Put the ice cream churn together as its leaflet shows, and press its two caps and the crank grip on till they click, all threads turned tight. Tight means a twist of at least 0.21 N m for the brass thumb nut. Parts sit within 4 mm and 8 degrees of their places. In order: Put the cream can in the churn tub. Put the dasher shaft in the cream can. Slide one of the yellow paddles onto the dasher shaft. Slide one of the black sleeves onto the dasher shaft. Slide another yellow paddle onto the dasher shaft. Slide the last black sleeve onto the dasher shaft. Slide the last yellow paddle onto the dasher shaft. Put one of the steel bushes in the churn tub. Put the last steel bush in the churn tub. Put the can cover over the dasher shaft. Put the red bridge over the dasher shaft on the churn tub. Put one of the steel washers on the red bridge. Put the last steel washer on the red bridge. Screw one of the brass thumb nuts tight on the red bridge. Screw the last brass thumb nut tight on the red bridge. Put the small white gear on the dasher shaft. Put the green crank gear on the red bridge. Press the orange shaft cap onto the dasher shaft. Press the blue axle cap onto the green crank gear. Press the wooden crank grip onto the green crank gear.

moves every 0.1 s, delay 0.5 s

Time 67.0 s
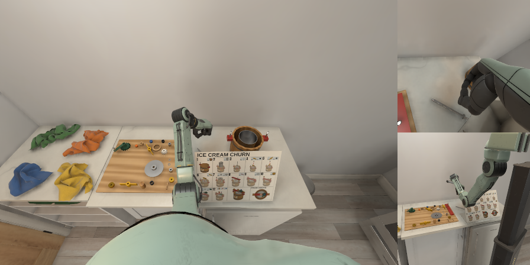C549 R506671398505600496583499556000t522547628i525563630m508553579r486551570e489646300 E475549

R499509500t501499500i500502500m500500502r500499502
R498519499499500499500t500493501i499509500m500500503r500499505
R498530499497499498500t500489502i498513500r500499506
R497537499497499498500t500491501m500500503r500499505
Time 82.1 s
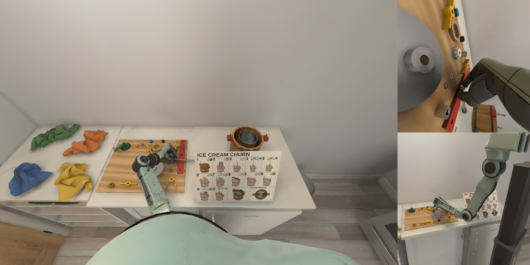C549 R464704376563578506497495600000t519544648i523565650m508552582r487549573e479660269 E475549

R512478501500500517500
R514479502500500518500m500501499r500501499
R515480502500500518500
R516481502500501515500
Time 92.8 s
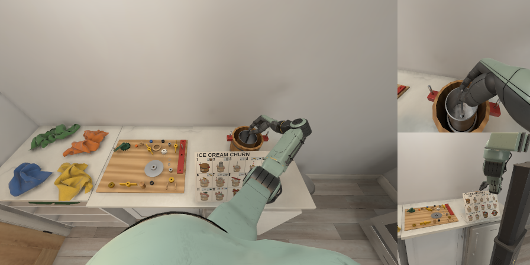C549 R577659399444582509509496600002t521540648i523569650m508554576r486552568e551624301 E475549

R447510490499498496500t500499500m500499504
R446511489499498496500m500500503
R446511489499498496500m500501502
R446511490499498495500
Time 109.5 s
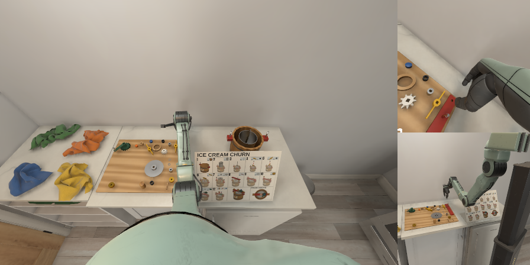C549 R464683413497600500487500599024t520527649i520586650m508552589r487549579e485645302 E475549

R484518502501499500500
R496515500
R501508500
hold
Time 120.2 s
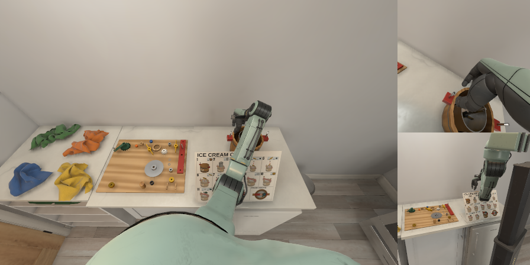C549 R547658400489599500505500600020t519529648i520583650m508552588r487548579e522642300 E475549

R446511502499510497500
R446511503499510497500
R446511503499511498500
R446511503499511498500
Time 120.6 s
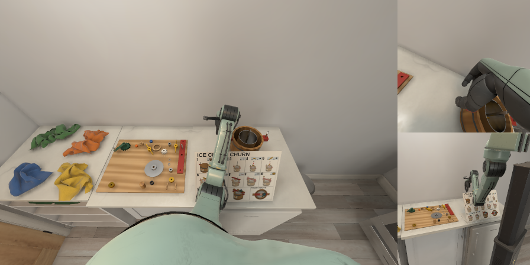C549 R523663401494600501521500598020t519529648i520583650m508553589r487548579e506648296 E475549

R446511503499511497500
R447513503499510497500
R448516502499510498500
R455526502499509498500
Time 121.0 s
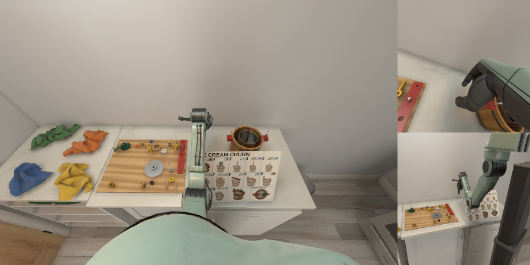C549 R499668403498600501537500593020t519529648i520583650m508553589r487548579e493649296 E475549

R463536502499507499500
R475541501499505500500
R487540501
R495532500500501500500
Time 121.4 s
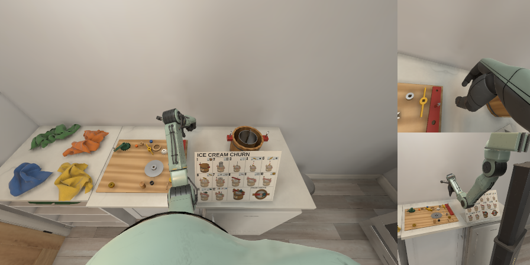C549 R476674404502600499552500585020t519529648i520583650m508553589r487548579e480647298 E475549

R499522500
R501511500
hold
hold
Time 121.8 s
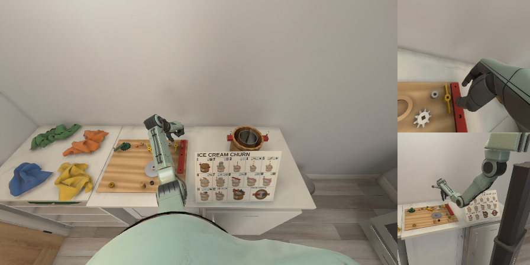C549 R462689404503600497561500580020t519529649i520583650m508553589r487548579e474645299 E475549

hold
hold
R500506500
R500513500
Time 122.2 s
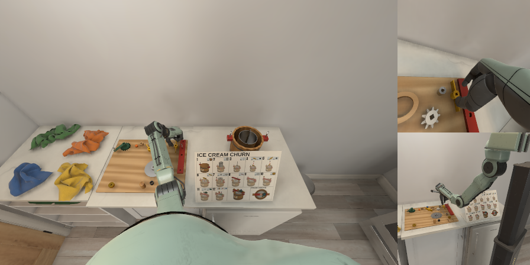C549 R461698404503600497561500579020t519529649i520583650m508553589r487548579e474645299 E475549

R500517500
R500517500
R500515500
R500510500
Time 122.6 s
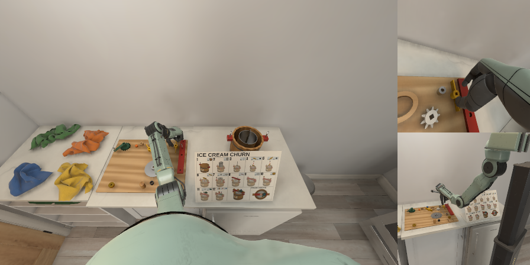C549 R461699404503600497561500579020t519529649i520583650m508553589r487548579e474645299 E475549

R500505500
hold
hold
hold
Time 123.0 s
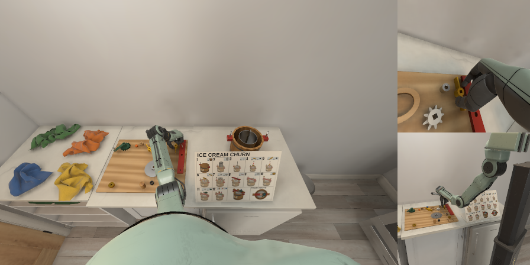C549 R461706404503600497561500579020t519529648i520583650m508553589r487548579e474645299 E475549

Rt500503500i500498500
R500501500t500505500i500496500
hold
Rt500504500i500496500
Rt500504500i500496500
Ri501496500
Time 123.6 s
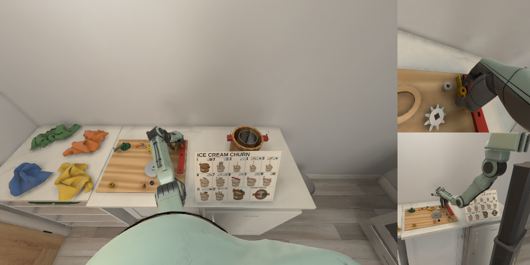C549 R461707404503600497561500579020t519529649i520583650m508553589r487548579e474645299 E475549

Rt500503500i501496500
Rt500501500i500499500
R500498500t500504499i500496499m500500499r500500499
R500488500t501508498i501492498m500499496r500500496
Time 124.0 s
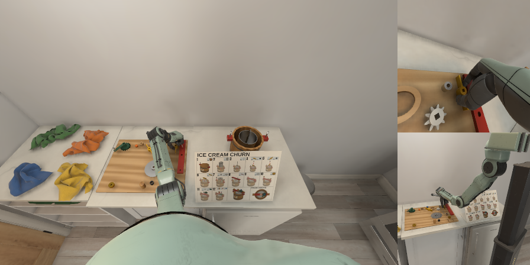C549 R461708404503600497561500579012t520535649i520579650m508553589r487548579e474645299 E475549

R502476500t501509497i501491497
R508463499t501510497i502490497m500500496r500500496
R517456498500500500500m500500496r500500497
R529459498i501491498m500500496r500500497
R539466498m500500496r500501497
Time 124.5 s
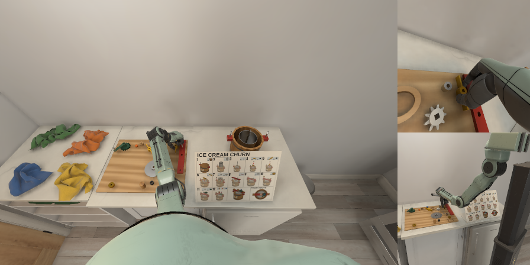C549 R461707404503600497561500579009t520537649i521576650m508553589r487548579e474645298 E475549

R545473498499501500500
R548477498m500500496r500501497
R549479498
R549479498t500509498m500501497r500501498
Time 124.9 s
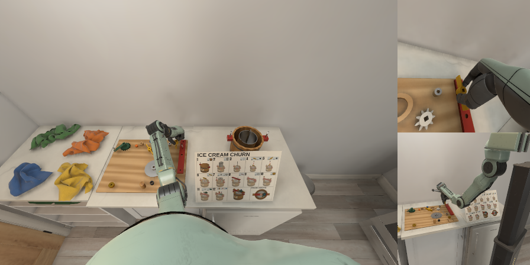C549 R466690404503600498561500579007t520538648i521575650m508552583r487548573e478646298 E475549

R549479497500501499500
R549478497m500501499r500502499
R549478498500501500500
R549479498500501500500
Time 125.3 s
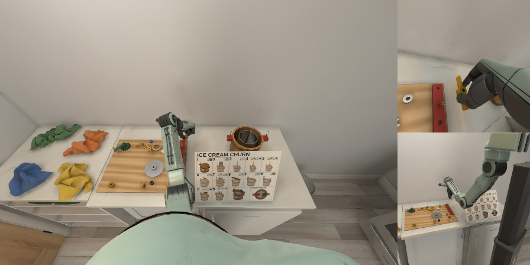C549 R486678403503600498561500579007t520538648i521576650m509552578r487550570e486648298 E475549

R549479498499501499500
R549478498499501499500
R548478498500501500500
R548478497500501500500
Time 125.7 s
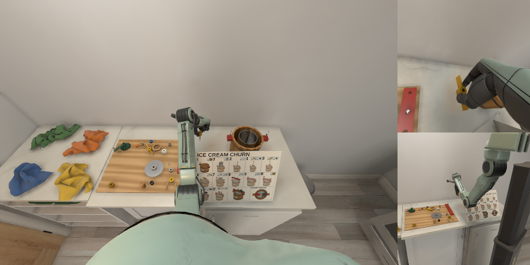C549 R508669402503600498562500578008t520538648i521576650m509554576r487551568e495647299 E475549

R548478497500501499500
R549478497
R549479498500501500500
R549478498
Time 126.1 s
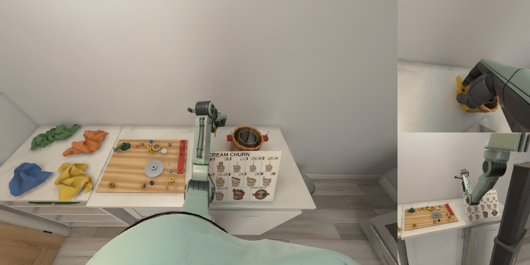C549 R530660401503600497563500578008t520538648i521576650m509554576r487552568e504644303 E475549

R548479498
R546482497500501499500
R537498497
R525515499
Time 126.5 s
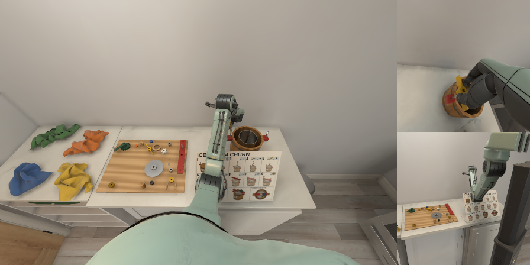C549 R551650400503600497564500577008t520538648i521576650m509554576r487552568e515639307 E475549

R512521499
R503517500
R498509500
R498503500
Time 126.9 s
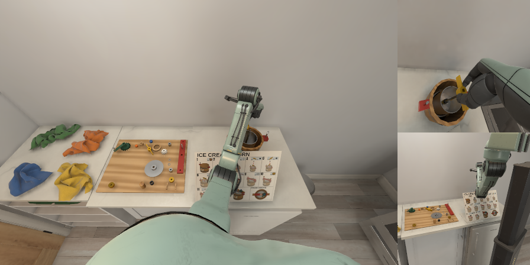C549 R572642399503600497565500576008t520538648i521576650m509554576r487552568e526633309 E475549

hold
hold
hold
hold
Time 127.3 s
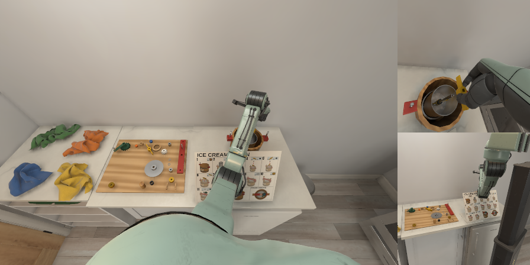C549 R577650399503600497565500576008t520538648i521576650m509554576r487552568e527635307 E475549

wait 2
R500507499501499500500
R500514499502497499500
R499515499502497498500
R499512500
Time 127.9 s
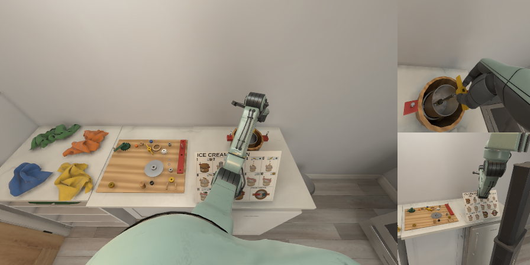C549 R576650399504600497565500576008t520538648i521576650m509554576r487552568e526635307 E475549

R499512500
R500511500501500500500
R500510500
R500509499
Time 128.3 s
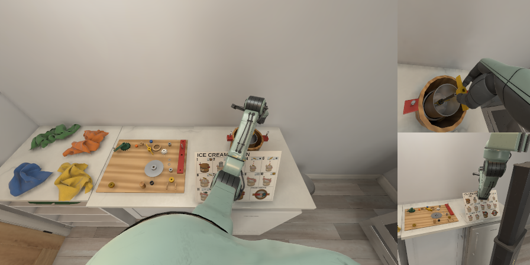C549 R576655399505600499563497578008t520538648i521576650m509554576r487552568e525638304 E475549

R500506499
hold
hold
R500508499502500503500
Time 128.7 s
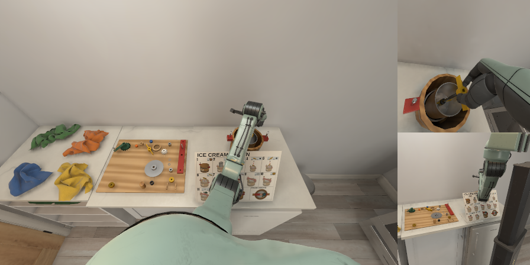C549 R576660399506600500562496578008t520538648i521576650m509554576r487552568e525640302 E475549

R501517499505499506500
R502521498506499507500
R502521498506500507500
R501523499505500506500
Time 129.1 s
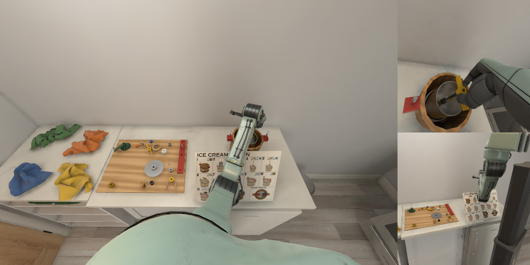C549 R576661399506600500562496578008t520538648i521576650m509554576r487552568e524640302 E475549

R501523499504500505500
R500519499503500504500
R500515499503500503500
R500512499
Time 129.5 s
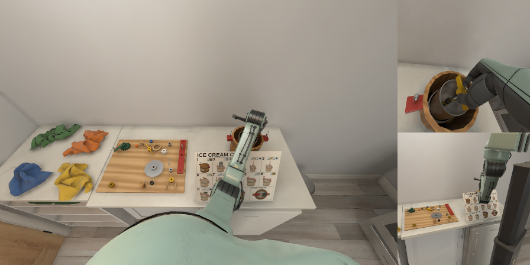C549 R576670399496600508562497578008t520538648i521576650m509554576r487552568e525643297 E475549

R500510500
R500505500
hold
hold
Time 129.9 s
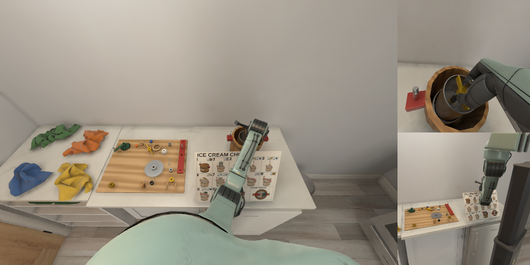C549 R577678399489599512562497578008t520538648i521576650m509554576r487552568e526646293 E475549

Rt501504499i501495499
R500499500t499500500i500499500
Rt500499500i500501500
R499497500
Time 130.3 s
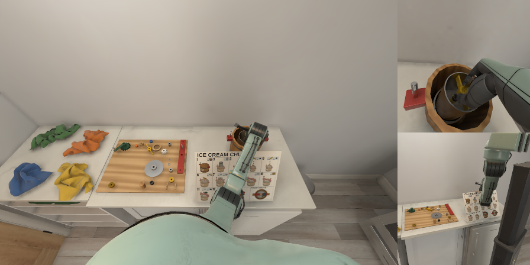C549 R577681399489599513562496578008t520538648i521576650m509554576r487552568e525646292 E475549

R499488500t500499500i500501500
R500475500i500501500
R500460500t500495500i499505500m500500501r500500501
R499451499t500493500i499506500m500500502r500498505
R493448499499498500500m500498509r500497508
R484451497499495500500m500498509r500498508
R470463493499490500500m500498506r500499506
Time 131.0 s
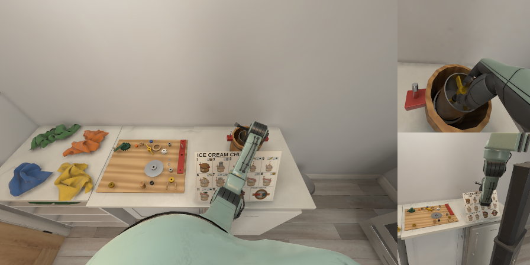C549 R576677399489599513562496578011t519536648i521578650m509554576r487552568e526645293 E475549

R458479490498486499500m499500503
R450496489498484499500m499500503r500500502
R448508489498484499500r500500501
R448514489498484500500m500501502
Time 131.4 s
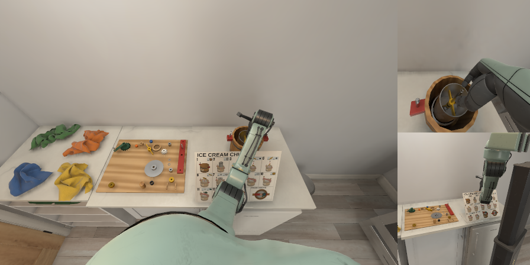C549 R574656398490599513561496579019t519529648i520584650m509552582r487549575e528641298 E475549

R449517488498484500500
R449517488499484499500m500501502
R448517487499484499500m500501501
R449516486499484499500
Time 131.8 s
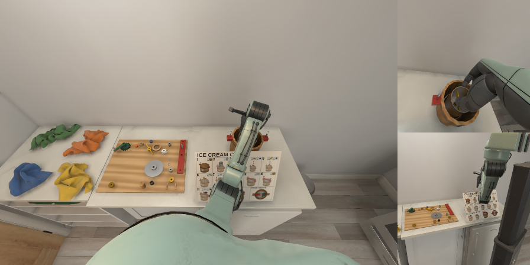C549 R556649394490599509543496590020t519529648i520584650m508551587r487549579e521645296 E475549

R450516485499484500500
R450516484499484500500
R451516483499485499500
R451516481499485499500
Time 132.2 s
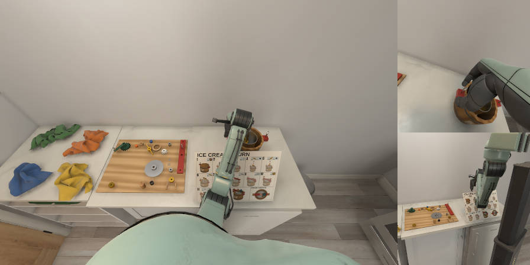C549 R534656388490599505521497598020t519529648i520584650m508552589r487549579e512652289 E475549

R451516480499485499500
R452515479500485499500
R453515478500485499500
R454515477500486499500
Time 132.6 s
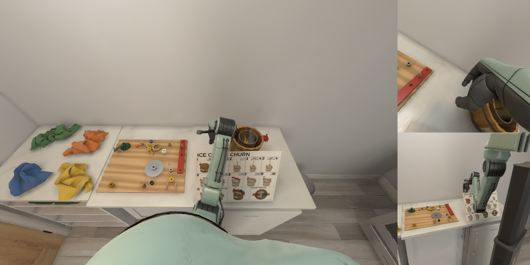C549 R512663381492600502497498600020t519529648i520584650m508552589r487549579e505657281 E475549

R454514476500486500500
R454514475500486500500
R455514475500486499500
R455514474500486499500
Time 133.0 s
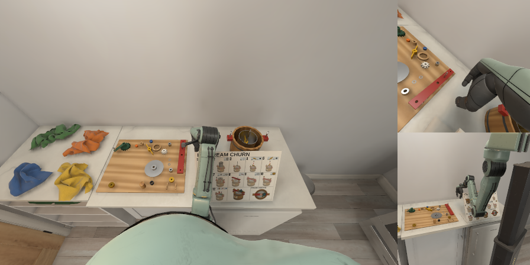C549 R491670372494600500475498597020t519529648i520584650m508552589r487549579e498661272 E475549

R454514474500486500500
R455514475500486500500
R455514474500486499500
R455515474500487499500
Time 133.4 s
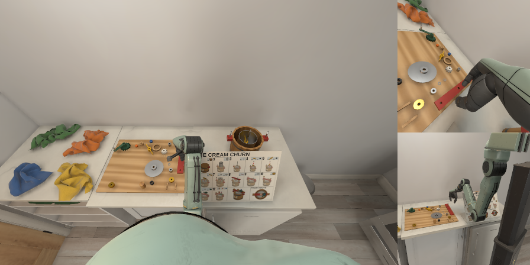C549 R470676362497600500455499589020t519529648i520584650m508552589r487549579e494663262 E475549

R457517476501487500500
R467524482501490501500
R480530488500494501500
R491526495
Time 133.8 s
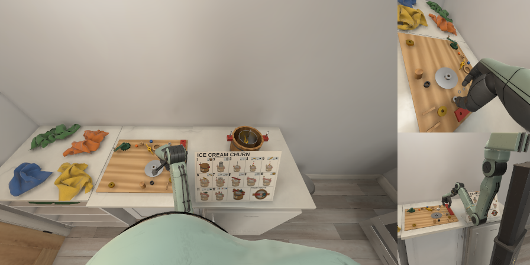C549 R450682350499600499437500577020t519529648i520584650m508552589r487549579e492664255 E475549

R498518499500499501500
R501510501
hold
R500500500
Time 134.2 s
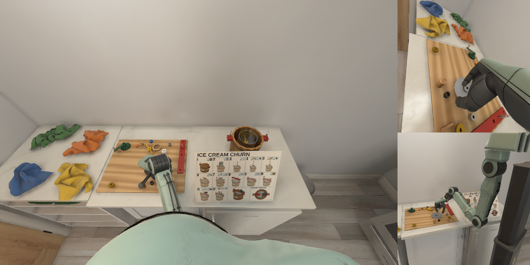C549 R434691341501600500425500566020t519529648i520584650m508552589r487549579e492665250 E475549

hold
hold
hold
R500506500
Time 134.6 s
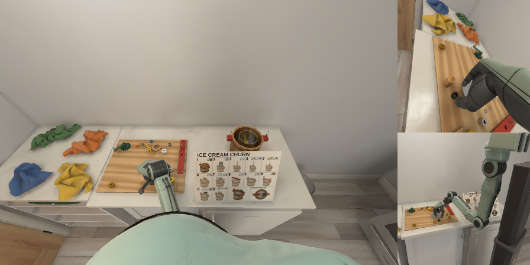C549 R433698340500600500423500564020t519529648i520584650m508552589r487549579e492665249 E475549

R500513500
R500517500
R500517500
R500515500
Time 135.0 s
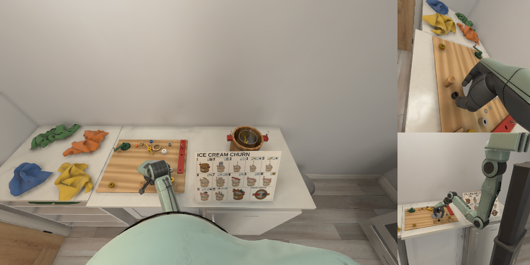C549 R433698340500600500423500564020t519529648i520584650m508552589r487549579e492665249 E475549

R500511500
hold
R500501499
hold
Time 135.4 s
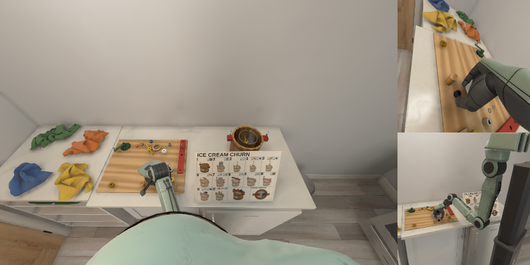C549 R433705340500600500423500564020t519529648i520584650m508552589r487549579e493665247 E475549

R500500500
Rt500501500i500497499
R500501500t500504500i500493499
Ri500495500
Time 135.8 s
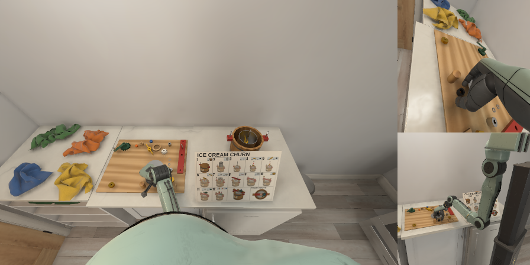C549 R433708340500600500423500564020t519529648i520584650m508552589r487549579e493665247 E475549

R500501500t500504500i500496500
Rt500503500i500496500
Rt500503500i501495500
Rt500504500
Rt500504500i500496500
Rt500504500i500496500
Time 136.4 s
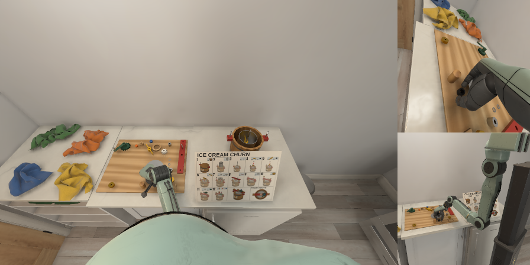C549 R433708340500600500423500564014t519532648i520579650m508552589r487549579e493665247 E475549

Rt500501499i500498499
Rt501505498i501495498m500500498r500500498
R500498500t501509497i502491497m500500496r500500496
R501488500
